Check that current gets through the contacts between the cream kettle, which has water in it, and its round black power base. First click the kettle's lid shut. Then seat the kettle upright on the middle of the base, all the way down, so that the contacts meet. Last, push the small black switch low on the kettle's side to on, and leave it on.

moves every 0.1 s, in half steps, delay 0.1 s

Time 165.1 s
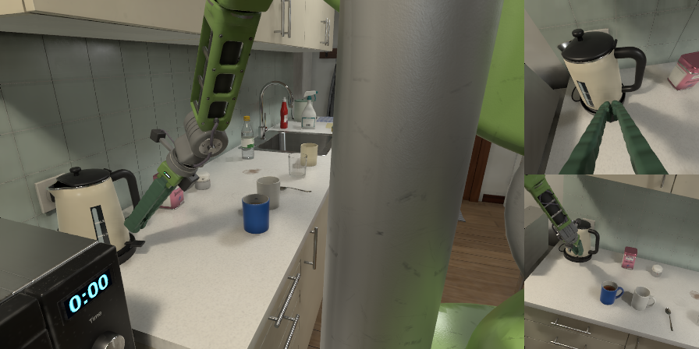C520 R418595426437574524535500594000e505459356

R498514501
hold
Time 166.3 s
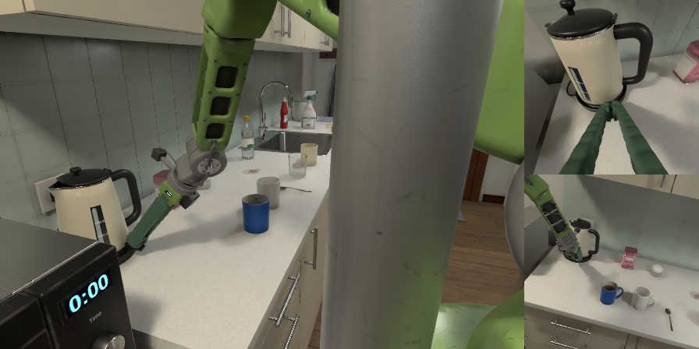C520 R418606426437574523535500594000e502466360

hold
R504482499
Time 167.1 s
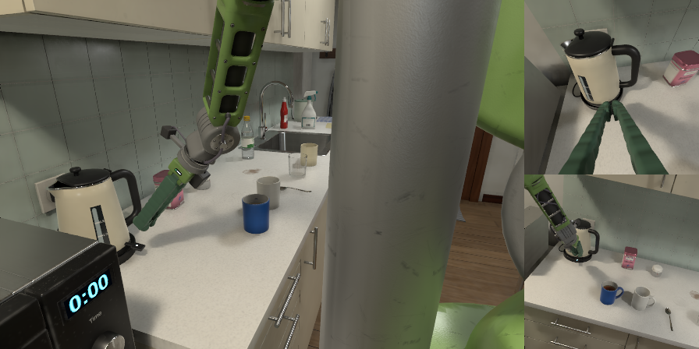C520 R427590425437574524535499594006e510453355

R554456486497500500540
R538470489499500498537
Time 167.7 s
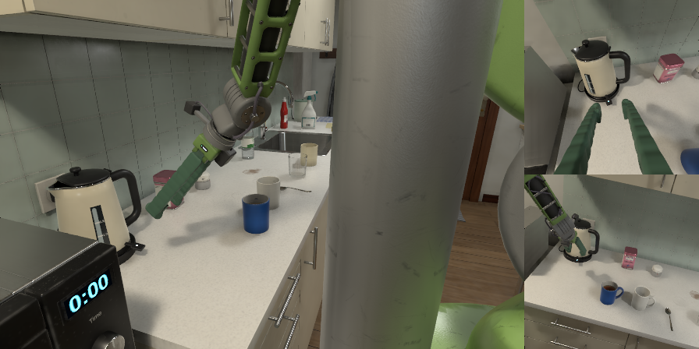C520 R440579421437574523535500594059e520442349

R500500500
hold
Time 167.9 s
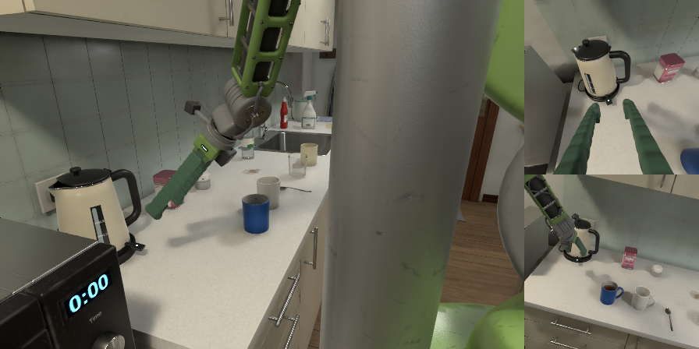C520 R440579421437574523534500594060e520442349

hold
hold
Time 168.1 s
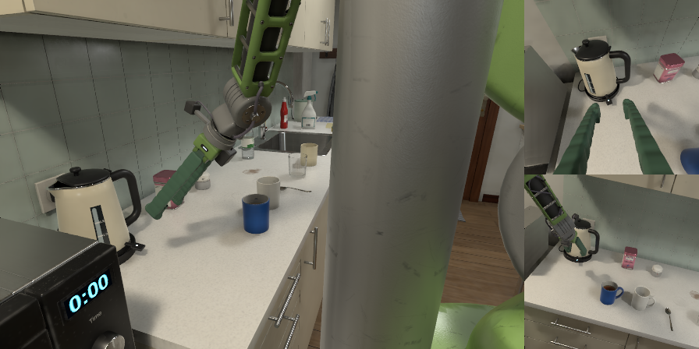C520 R440579421437574523534500594060e520442349

hold
hold
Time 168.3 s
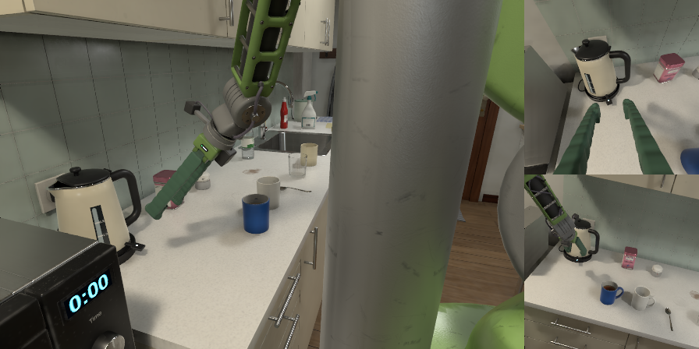C520 R440579421437574523534500594060e520442349

hold
hold
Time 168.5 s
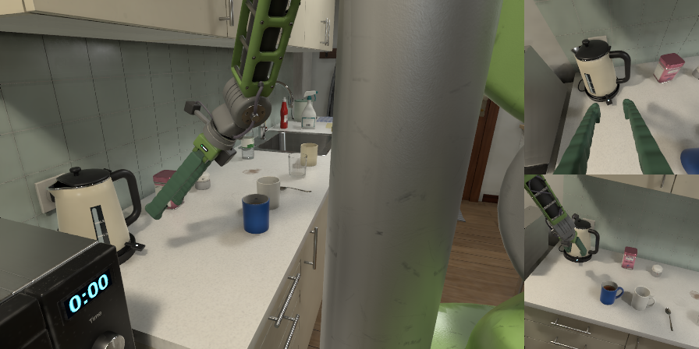C520 R440579421437574523534500594060e520442349

done
